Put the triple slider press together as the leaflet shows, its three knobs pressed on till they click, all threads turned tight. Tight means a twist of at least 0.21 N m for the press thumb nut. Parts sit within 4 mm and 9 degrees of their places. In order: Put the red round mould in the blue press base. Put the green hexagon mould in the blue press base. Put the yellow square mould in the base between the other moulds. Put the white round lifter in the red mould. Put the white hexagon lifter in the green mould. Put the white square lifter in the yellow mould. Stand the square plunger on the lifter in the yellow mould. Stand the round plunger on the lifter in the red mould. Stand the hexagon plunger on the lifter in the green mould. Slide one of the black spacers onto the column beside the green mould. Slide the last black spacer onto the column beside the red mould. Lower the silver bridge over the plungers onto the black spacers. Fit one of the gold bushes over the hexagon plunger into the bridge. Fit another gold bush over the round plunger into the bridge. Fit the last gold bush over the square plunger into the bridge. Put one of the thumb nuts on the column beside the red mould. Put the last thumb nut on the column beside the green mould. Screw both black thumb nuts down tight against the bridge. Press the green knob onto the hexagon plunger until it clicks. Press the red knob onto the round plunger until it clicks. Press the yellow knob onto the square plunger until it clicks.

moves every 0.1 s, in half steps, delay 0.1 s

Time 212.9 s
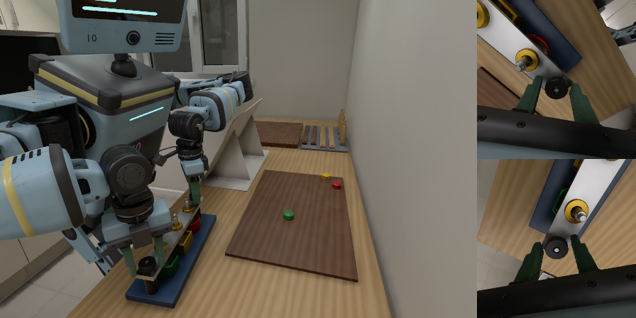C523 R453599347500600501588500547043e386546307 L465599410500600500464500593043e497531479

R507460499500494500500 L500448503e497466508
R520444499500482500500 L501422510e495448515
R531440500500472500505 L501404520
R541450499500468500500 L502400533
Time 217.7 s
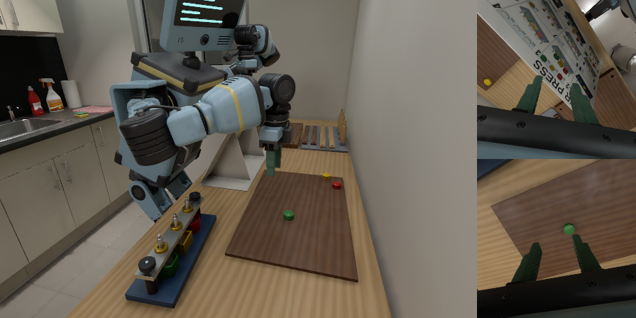C523 R522577410500600500539499592048e454541376 L505543520500600500465500594043e532506590

hold
hold
R501500502
R507508502
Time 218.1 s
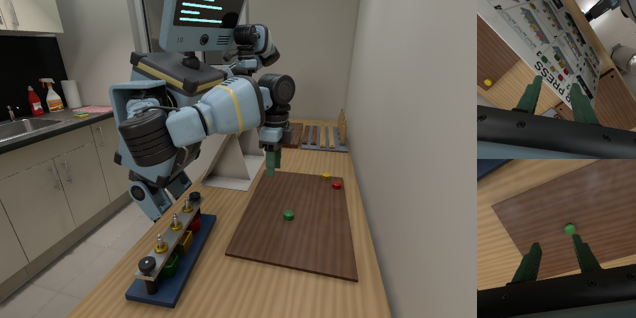C523 R521577410500600501539499592048e454541375 L504543520500600500465500594043e532506589

R517520504
R528540508
R536558511
R538574510
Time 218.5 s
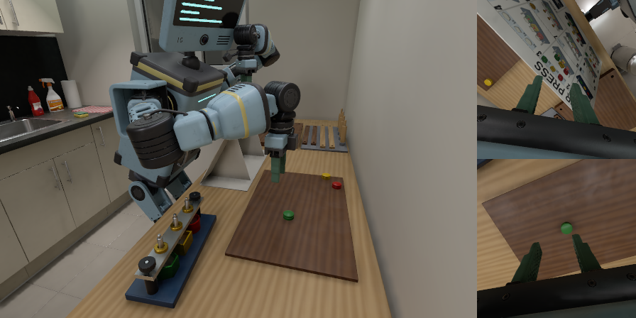C523 R526584411500600501539499592048e456543377 L504543520500600500465500594043e532506590

R535578510500502500500
R528580508
R521574506
R511556504
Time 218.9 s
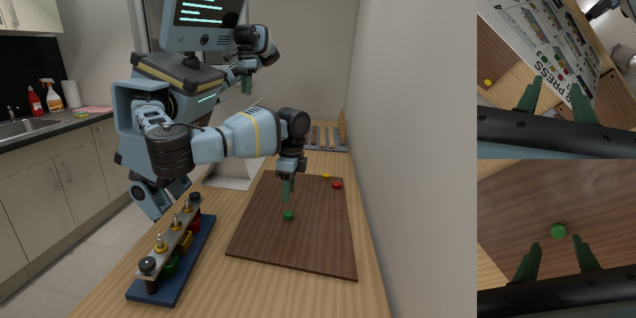C523 R533601413499600501540499591048e462550380 L504543520500600500465500594043e532506590

R504534502
R500516500
hold
hold
